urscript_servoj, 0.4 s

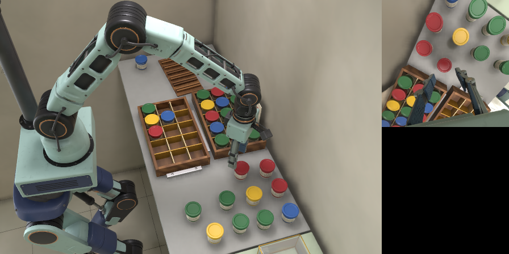R joints 10 33 0 96 1 51 28, 537 -85 98, -1 1 -100, -62 -78 -1, 61. Torso joints 316. Base. Camera 255 -836 1130, 12 65 -75, 98 -18 0
servoj([0.1676, 0.5748, -0.0060, 1.6833, 0.0194, 0.8931, 0.4896])
rq_move(142)
set_torso([0.316])
set_base([0.000, 0.000, 0.0000])

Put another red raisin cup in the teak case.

servoj([0.1813, 0.6248, -0.0092, 1.6269, 0.0199, 0.8908, 0.4737])
